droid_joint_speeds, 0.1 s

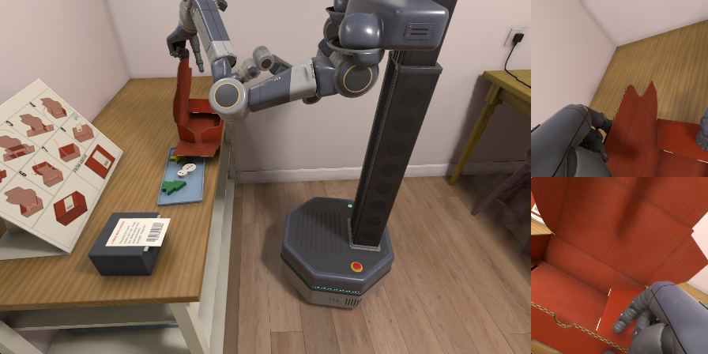R joints 40 29 -64 114 12 -72 31, 513 -80 822, 25 21 -94, 95 12 28, 12, tips 15 26 125, 16 63 124, 7 43 71, -10 41 63, -22 39 57. L joints 11 81 -44 78 54 -95 13, 570 13 1007, 1 0 -100, -82 58 -1, 68, tips 15 12 123, 16 -97 126, 7 -44 74, -10 -40 66, -21 -39 59. Torso joints 450. Base. Camera 177 931 1310, 13 -77 -63, -99 -15 -2

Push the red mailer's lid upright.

[0.00, 0.00, 0.00, 0.00, 0.00, 0.00, 0.00, 0.88, 0.000, 0.000, 0.000, 0.000, 0.000, 0.000, 0.001, 0.000, 0.012, 0.000, 0.000, 0.000, 0.000, 0.000, 0.000, 0.00, 0.00, 0.00, 0.00, 0.00, 0.00, 0.00, 0.31, 0.000, 0.000, 0.000, 0.000, 0.000, 0.000, 0.000, 0.000, 0.000, 0.000, 0.000, 0.000, 0.000, 0.000, 0.000, 0.000, 0.000, 0.000, 0.00]
